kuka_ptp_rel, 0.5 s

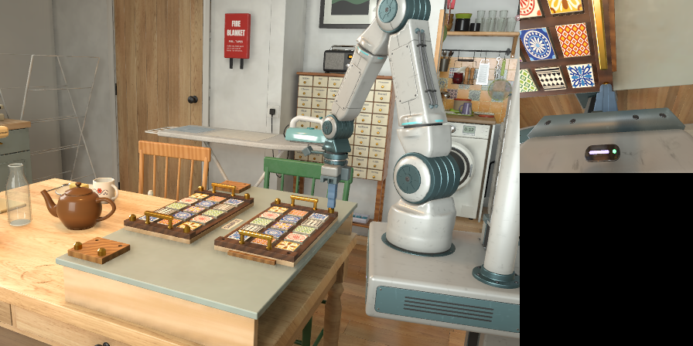R joints 45 13 -1 140 0 27 -35, 278 -224 163, 0 -1 -100, -20 -98 1, 0. Torso joints 516. Base. Camera 201 1093 556, 21 -95 -23, -97 -23 4

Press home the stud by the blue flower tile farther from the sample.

PTP_REL {A1 -0.03, A2 -3.14, A3 -0.08, A4 -0.32, A5 0.03, A6 3.39, A7 -0.08}
GRIP(25.0)
